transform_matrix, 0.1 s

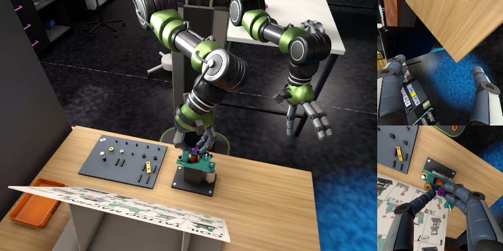R 544 103 1021, -2 5 -100, -49 87 5, 15, tips 0 -17 145, 12 15 147, -12 16 147. L 412 404 1009, 61 33 -72, -63 -34 -70, 126, tips 0 75 145, 12 -74 147, -12 -74 147. Base. Camera 952 165 1533, -68 -13 -72, -20 98 1
right matrix: -0.870 -0.492 -0.021 0.544 -0.493 0.869 0.045 0.103 -0.004 0.050 -0.999 1.021; gripper: 0.015; thumb: 0.000 -0.017 0.145; index: 0.012 0.015 0.147; middle: -0.012 0.016 0.147
left matrix: 0.479 -0.632 0.610 0.412 -0.878 -0.343 0.334 0.404 -0.002 -0.695 -0.719 1.009; gripper: 0.126; thumb: 0.000 0.075 0.145; index: 0.012 -0.074 0.147; middle: -0.012 -0.074 0.147
base: 0.000 0.000 0.000

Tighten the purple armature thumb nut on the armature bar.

right matrix: -0.870 -0.493 -0.021 0.545 -0.494 0.868 0.046 0.103 -0.004 0.050 -0.999 1.022; index: 0.012 0.016 0.147; middle: -0.012 0.015 0.147
left matrix: 0.479 -0.632 0.609 0.413 -0.878 -0.342 0.334 0.404 -0.003 -0.695 -0.719 1.008
